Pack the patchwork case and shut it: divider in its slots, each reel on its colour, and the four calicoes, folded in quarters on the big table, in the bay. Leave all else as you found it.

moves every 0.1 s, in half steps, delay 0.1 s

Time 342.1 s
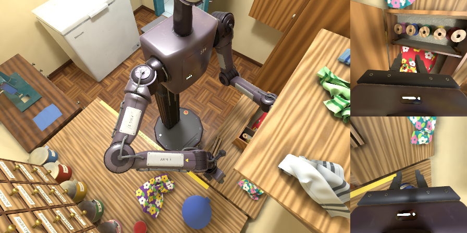C566 R541721261541586470558450436037e442630276 L622716314528594481429534561035e568694402

B520497448
B515498460
B509499475
hold
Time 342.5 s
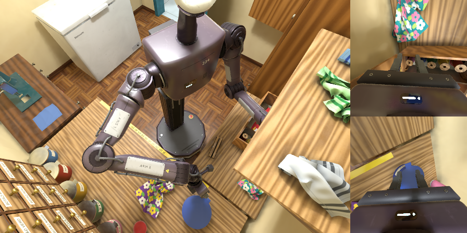C566 R522721247536586464546450427037e428630278 L611716286524594477440534572035e572694382

hold
R510498507502504499500 L501498511 B500500500
R519502505505510497500 L498498514499500502500
R531506502507516496500 L498500516501500504500
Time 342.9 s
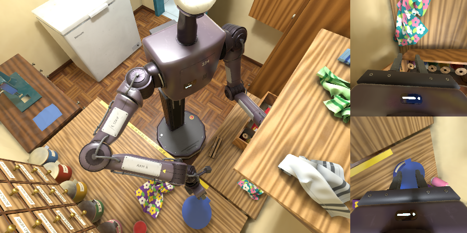C566 R521721247535586463544450425037e427630278 L610715285524594476441534573035e572694380

R541506503508522494500 L496502520501500504500
R549506512510526494500 L497500526499500504500
R552506515512530493500 L496498528499502504500
R554506513512530493500 L498500522
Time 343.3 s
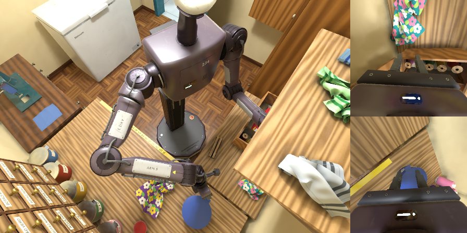C566 R529722247533587464529454416037e436633275 L609716288521595476440532573035e569696382

R553506513512530493500 L498498514499500502500
R555506511513530491500e567510492
R553508511513530491500e566512496
R553506511512530493500 L499500502
